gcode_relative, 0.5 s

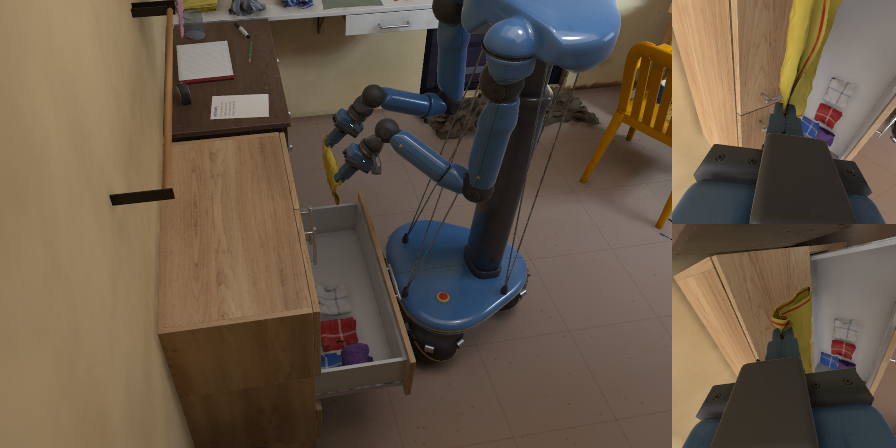R 467 -154 820, 64 0 -77, -77 -1 -64, 4. L 467 34 821, 64 -1 -77, -77 0 -64, 5. Base. Camera 755 1520 2124, -13 -70 -71, -98 18 1

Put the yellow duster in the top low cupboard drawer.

T1 G91 G1 X-0.6 Y2.1 Z-51.8 A0.1 B-3.2 C-0.2 S0.0
T2 G91 G1 X-0.7 Y1.9 Z-51.9 A-0.2 B-3.5 C0.4 S7.1
